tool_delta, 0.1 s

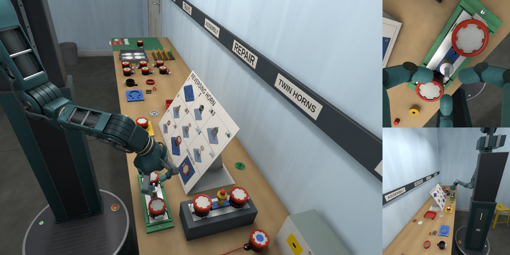R -73 604 490, 4 100 -1, -93 3 -36, 39, tips 0 -28 136, 23 13 136, -25 14 136. Base. Camera 685, 5 60 79, 100 -8 0

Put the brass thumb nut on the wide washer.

R476500484504503473505t500498501i503502500m499501501
